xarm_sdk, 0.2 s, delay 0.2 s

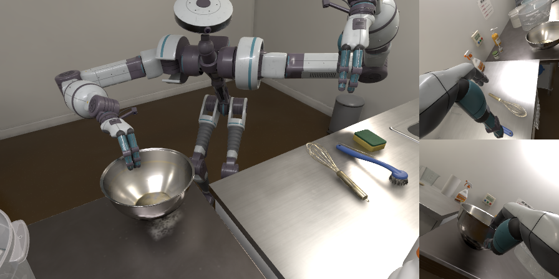R 764 -71 75, 44 44 -78, 55 56 63, 1, tips 21 45 153, 30 64 154, 6 68 154. L 483 522 297, 0 0 -100, -100 0 0, 119, tips 21 14 152, 30 -130 154, 6 -130 154. Camera 1346 365 616, -79 -25 -56, -27 96 -4
right.set_servo_cartesian([764.1, -70.7, 74.7, 141.2, 0.1, 135.4])
right.set_gripper_position(6)
right.move_thumb(20.8, 44.6, 152.8)
right.move_index(30.0, 63.8, 153.8)
right.move_middle(5.6, 68.0, 153.9)
left.set_servo_cartesian([483.4, 521.8, 297.4, 180.0, 0.0, -90.0])
left.set_gripper_position(850)
left.move_thumb(21.4, 13.5, 151.9)
left.move_index(30.0, -129.6, 153.6)
left.move_middle(5.8, -130.1, 154.5)

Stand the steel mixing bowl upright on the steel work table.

right.set_servo_cartesian([764.5, -70.8, 71.6, 140.7, 0.0, 135.4])
right.set_gripper_position(0)
right.move_thumb(26.2, 70.6, 142.7)
right.move_index(29.0, 51.7, 148.8)
right.move_middle(6.6, 59.1, 149.0)
left.set_servo_cartesian([483.1, 521.9, 297.4, 180.0, 0.0, -90.0])
